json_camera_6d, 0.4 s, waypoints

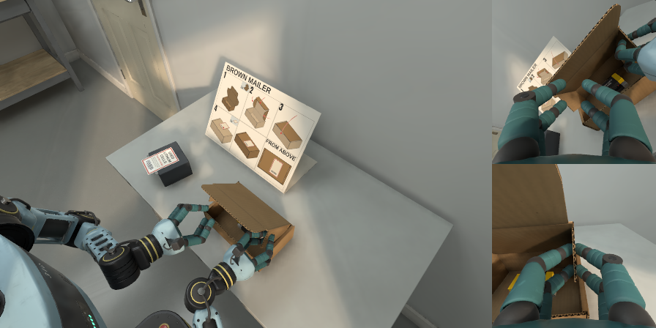R 56 201 778, 73 -44 53, 67 58 -45, 0, tips 19 -6 130, 19 6 131, -19 8 130, -19 -4 130. L -108 132 750, 73 -40 56, 37 91 17, 22, tips 19 19 131, 19 -19 131, -19 -19 131, -19 19 131. Base. Camera 852, -5 -63 -77
{"right": {"position": [0.056, 0.201, 0.778], "rotation": [0.110, -0.686, -0.719, 0.675, 0.583, -0.454], "gripper": 0.000, "thumb": [0.019, -0.006, 0.130], "index": [0.019, 0.006, 0.131], "middle": [-0.019, 0.008, 0.130], "ring": [-0.019, -0.004, 0.130]}, "left": {"position": [-0.108, 0.132, 0.750], "rotation": [0.578, -0.082, -0.812, 0.371, 0.913, 0.171], "gripper": 0.022, "thumb": [0.019, 0.019, 0.131], "index": [0.019, -0.019, 0.131], "middle": [-0.019, -0.019, 0.131], "ring": [-0.019, 0.019, 0.131]}, "base": [0.000, 0.000, 0.000]}

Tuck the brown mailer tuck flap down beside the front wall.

{"right": {"position": [0.057, 0.203, 0.782], "rotation": [0.124, -0.699, -0.705, 0.677, 0.579, -0.454], "gripper": 0.000, "thumb": [0.019, 0.022, 0.112], "index": [0.019, -0.035, 0.094], "middle": [-0.019, -0.034, 0.089], "ring": [-0.019, 0.036, 0.092]}, "left": {"position": [-0.094, 0.122, 0.718], "rotation": [0.693, 0.225, -0.685, 0.107, 0.907, 0.406], "gripper": 0.022, "thumb": [0.019, 0.019, 0.131], "index": [0.019, -0.019, 0.131], "middle": [-0.019, -0.019, 0.131], "ring": [-0.019, 0.019, 0.131]}, "base": [0.000, 0.000, 0.000]}
